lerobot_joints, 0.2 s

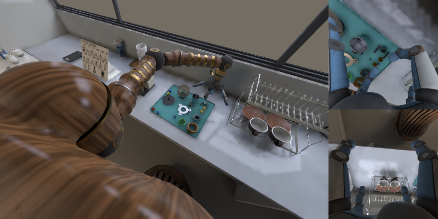R joints 102 97 -62 135 115 -104 -15, 365 -471 1302, 0 0 -100, 61 79 0, 195, tips 0 -110 179, 109 0 179, 0 109 179, -109 0 179. L joints 25 82 -95 77 84 -84 -135, 781 89 997, -1 1 -100, 99 -14 -1, 43, tips 0 32 163, 143 0 160, 0 -31 163, -146 0 157. Torso joints 419. Base. Camera 96 38 1653, 47 33 -82, 57 -82 0
{"right_j1.pos": 102.3, "right_j2.pos": 97.2, "right_j3.pos": -62.3, "right_j4.pos": 134.9, "right_j5.pos": 115.1, "right_j6.pos": -103.7, "right_j7.pos": -15.1, "right_grip.pos": 100, "right_thumb_x.pos": 0.0, "right_thumb_y.pos": -109.6, "right_thumb_z.pos": 178.9, "right_index_x.pos": 109.4, "right_index_y.pos": 0.0, "right_index_z.pos": 179.0, "right_middle_x.pos": 0.0, "right_middle_y.pos": 109.4, "right_middle_z.pos": 179.0, "right_ring_x.pos": -109.4, "right_ring_y.pos": 0.0, "right_ring_z.pos": 179.0, "left_j1.pos": 25.2, "left_j2.pos": 82.5, "left_j3.pos": -95.2, "left_j4.pos": 77.3, "left_j5.pos": 83.9, "left_j6.pos": -83.7, "left_j7.pos": -135.1, "left_grip.pos": 22, "left_thumb_x.pos": 0.0, "left_thumb_y.pos": 31.6, "left_thumb_z.pos": 163.0, "left_index_x.pos": 143.2, "left_index_y.pos": -0.2, "left_index_z.pos": 160.1, "left_middle_x.pos": 0.4, "left_middle_y.pos": -31.2, "left_middle_z.pos": 163.3, "left_ring_x.pos": -146.1, "left_ring_y.pos": -0.1, "left_ring_z.pos": 157.3, "t1.pos": 419.0, "forward.pos": 0.0, "left.pos": 0.0, "turn_left.pos": 0.0}

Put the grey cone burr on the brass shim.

{"right_j1.pos": 102.3, "right_j2.pos": 97.2, "right_j3.pos": -62.2, "right_j4.pos": 134.9, "right_j5.pos": 115.2, "right_j6.pos": -103.7, "right_j7.pos": -15.1, "right_grip.pos": 100, "right_thumb_x.pos": 0.0, "right_thumb_y.pos": -109.6, "right_thumb_z.pos": 178.9, "right_index_x.pos": 109.4, "right_index_y.pos": 0.0, "right_index_z.pos": 179.0, "right_middle_x.pos": 0.0, "right_middle_y.pos": 109.4, "right_middle_z.pos": 179.0, "right_ring_x.pos": -109.4, "right_ring_y.pos": 0.0, "right_ring_z.pos": 179.0, "left_j1.pos": 24.6, "left_j2.pos": 79.9, "left_j3.pos": -97.5, "left_j4.pos": 75.8, "left_j5.pos": 81.5, "left_j6.pos": -80.3, "left_j7.pos": -136.8, "left_grip.pos": 22, "left_thumb_x.pos": 0.0, "left_thumb_y.pos": 32.1, "left_thumb_z.pos": 163.0, "left_index_x.pos": 147.2, "left_index_y.pos": -0.2, "left_index_z.pos": 156.1, "left_middle_x.pos": 0.4, "left_middle_y.pos": -31.9, "left_middle_z.pos": 163.5, "left_ring_x.pos": -145.5, "left_ring_y.pos": -0.1, "left_ring_z.pos": 157.0, "t1.pos": 418.3, "forward.pos": 0.0, "left.pos": 0.0, "turn_left.pos": 0.0}
